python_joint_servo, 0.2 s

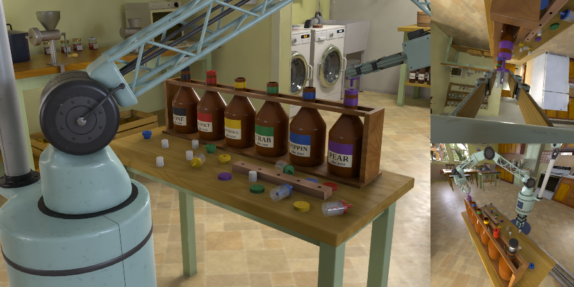R joints 27 58 65 56 102 47, 895 -133 345, -6 93 -35, -100 -6 0, 36. Torso joints 148. Camera -403 -779 586, 68 66 -32, 69 -73 -3
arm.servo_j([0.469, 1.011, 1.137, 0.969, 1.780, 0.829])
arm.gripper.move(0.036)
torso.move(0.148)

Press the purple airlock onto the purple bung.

arm.servo_j([0.468, 1.017, 1.144, 0.955, 1.760, 0.815])
arm.gripper.move(0.027)
